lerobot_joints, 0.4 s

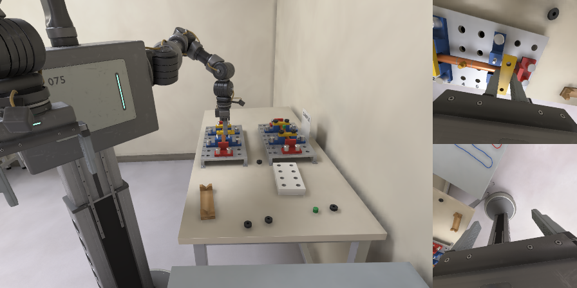R joints 119 27 -82 138 -84 33 -155, 351 -160 390, 0 0 -100, 0 -100 0, 110. L joints 76 137 -112 123 -58 -8 -63, 7 602 133, 0 0 -100, 69 -72 0, 23. Torso joints 859. Camera 801 -205 611, -66 61 -43, 70 71 -6
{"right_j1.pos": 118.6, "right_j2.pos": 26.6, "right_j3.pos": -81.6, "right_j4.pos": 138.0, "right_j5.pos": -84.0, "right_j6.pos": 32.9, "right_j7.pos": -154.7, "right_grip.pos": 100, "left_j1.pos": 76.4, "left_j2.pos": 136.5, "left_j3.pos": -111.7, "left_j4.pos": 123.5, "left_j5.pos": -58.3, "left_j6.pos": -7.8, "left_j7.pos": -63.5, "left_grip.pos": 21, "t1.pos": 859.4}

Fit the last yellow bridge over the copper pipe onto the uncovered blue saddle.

{"right_j1.pos": 118.7, "right_j2.pos": 26.6, "right_j3.pos": -81.5, "right_j4.pos": 138.1, "right_j5.pos": -84.0, "right_j6.pos": 33.0, "right_j7.pos": -154.7, "right_grip.pos": 100, "left_j1.pos": 76.7, "left_j2.pos": 139.3, "left_j3.pos": -114.3, "left_j4.pos": 119.8, "left_j5.pos": -56.1, "left_j6.pos": -6.7, "left_j7.pos": -70.0, "left_grip.pos": 0, "t1.pos": 859.1}
